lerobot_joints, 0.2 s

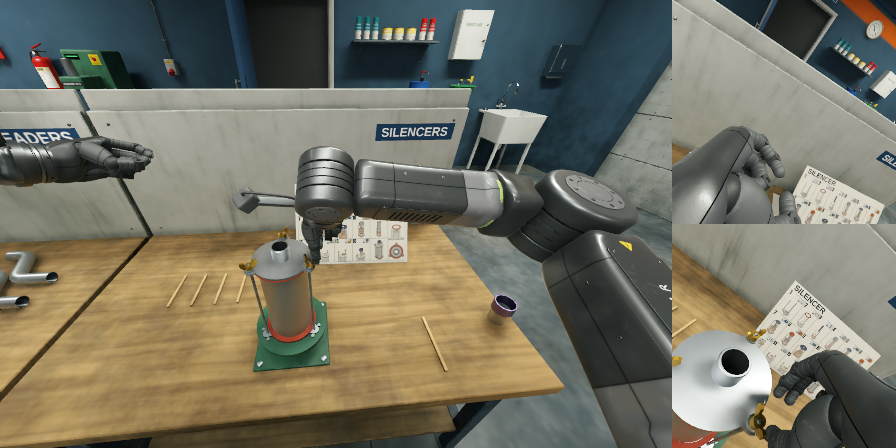R joints 105 20 -83 107 66 -94 85, 470 1 316, 2 2 -100, 100 0 2, 29, tips 15 26 124, 24 70 126, 6 70 125, -10 41 65, -21 39 60. L joints 61 45 -6 89 76 -72 61, 591 311 470, 32 -88 -34, -94 -34 0, 7, tips 18 -31 107, 18 -63 108, 7 -44 74, -10 -40 66, -22 -39 59. Torso joints 280. Base. Head -5 31. Camera 108 -7 628, 82 -7 -56, -9 -100 1
{"right_j1.pos": 105.3, "right_j2.pos": 20.0, "right_j3.pos": -83.3, "right_j4.pos": 106.6, "right_j5.pos": 66.4, "right_j6.pos": -93.6, "right_j7.pos": 84.8, "right_grip.pos": 30, "right_thumb_x.pos": 15.0, "right_thumb_y.pos": 26.1, "right_thumb_z.pos": 124.4, "right_index_x.pos": 23.7, "right_index_y.pos": 69.7, "right_index_z.pos": 125.8, "right_middle_x.pos": 6.1, "right_middle_y.pos": 69.9, "right_middle_z.pos": 125.2, "right_ring_x.pos": -9.7, "right_ring_y.pos": 40.7, "right_ring_z.pos": 65.5, "right_little_x.pos": -21.5, "right_little_y.pos": 38.8, "right_little_z.pos": 59.7, "left_j1.pos": 60.8, "left_j2.pos": 45.4, "left_j3.pos": -6.1, "left_j4.pos": 88.6, "left_j5.pos": 76.2, "left_j6.pos": -72.0, "left_j7.pos": 61.3, "left_grip.pos": 8, "left_thumb_x.pos": 17.7, "left_thumb_y.pos": -31.2, "left_thumb_z.pos": 106.6, "left_index_x.pos": 18.3, "left_index_y.pos": -63.1, "left_index_z.pos": 108.3, "left_middle_x.pos": 6.6, "left_middle_y.pos": -44.0, "left_middle_z.pos": 73.9, "left_ring_x.pos": -9.7, "left_ring_y.pos": -40.0, "left_ring_z.pos": 66.1, "left_little_x.pos": -21.6, "left_little_y.pos": -39.4, "left_little_z.pos": 59.3, "t1.pos": 279.8, "forward.pos": 0.0, "left.pos": 0.0, "turn_left.pos": 0.0, "pan.pos": -5.0, "tilt.pos": 31.4}

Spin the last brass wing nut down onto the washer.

{"right_j1.pos": 105.3, "right_j2.pos": 16.4, "right_j3.pos": -83.2, "right_j4.pos": 105.0, "right_j5.pos": 66.3, "right_j6.pos": -94.6, "right_j7.pos": 86.3, "right_grip.pos": 32, "right_thumb_x.pos": 14.3, "right_thumb_y.pos": 24.4, "right_thumb_z.pos": 124.4, "right_index_x.pos": 23.7, "right_index_y.pos": 69.6, "right_index_z.pos": 125.8, "right_middle_x.pos": 6.1, "right_middle_y.pos": 70.2, "right_middle_z.pos": 125.2, "right_ring_x.pos": -9.7, "right_ring_y.pos": 40.8, "right_ring_z.pos": 64.7, "right_little_x.pos": -21.3, "right_little_y.pos": 38.8, "right_little_z.pos": 59.8, "left_j1.pos": 60.9, "left_j2.pos": 45.4, "left_j3.pos": -6.1, "left_j4.pos": 88.4, "left_j5.pos": 76.2, "left_j6.pos": -72.0, "left_j7.pos": 61.2, "left_grip.pos": 8, "left_thumb_x.pos": 17.5, "left_thumb_y.pos": -30.7, "left_thumb_z.pos": 106.8, "left_index_x.pos": 19.0, "left_index_y.pos": -63.5, "left_index_z.pos": 108.5, "left_middle_x.pos": 6.6, "left_middle_y.pos": -44.0, "left_middle_z.pos": 74.0, "left_ring_x.pos": -9.7, "left_ring_y.pos": -40.0, "left_ring_z.pos": 65.6, "left_little_x.pos": -21.4, "left_little_y.pos": -39.5, "left_little_z.pos": 59.3, "t1.pos": 279.1, "forward.pos": 0.0, "left.pos": 0.1, "turn_left.pos": 0.0, "pan.pos": -4.9, "tilt.pos": 31.3}
